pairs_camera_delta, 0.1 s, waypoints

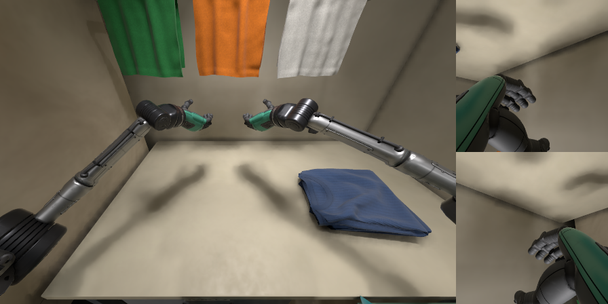R 118 -157 575, -11 -71 69, -51 64 57, 58, tips 15 10 124, 21 83 126, 4 83 125, -13 84 122, -28 87 109. L -117 -156 572, 12 -71 69, -51 -64 -57, 57, tips 15 -11 124, 21 -83 125, 4 -83 125, -13 -84 121, -28 -85 110. Base. Head 0 30. Camera 1361, 0 -82 -57

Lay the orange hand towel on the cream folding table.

R: position x=-5 y=-32 z=+5 rotation rx=+12.7 ry=+4.2 rz=-2.0 grip=+1 thumb thumb_x=+0 thumb_y=+0 thumb_z=+0 index index_x=+0 index_y=+0 index_z=+0 middle middle_x=+0 middle_y=+0 middle_z=+0 ring ring_x=+0 ring_y=+1 ring_z=+0 little little_x=+0 little_y=+0 little_z=+0 | L: position x=+6 y=-32 z=+3 rotation rx=+12.6 ry=-4.5 rz=+1.9 grip=+1 thumb thumb_x=+0 thumb_y=+1 thumb_z=+0 index index_x=+0 index_y=+0 index_z=+0 middle middle_x=+0 middle_y=+0 middle_z=+0 ring ring_x=+0 ring_y=+0 ring_z=+0 little little_x=+0 little_y=-1 little_z=+0 | base forward=+0 left=+0 turn_left=+0.1 | head pan=+0.0 tilt=+0.3
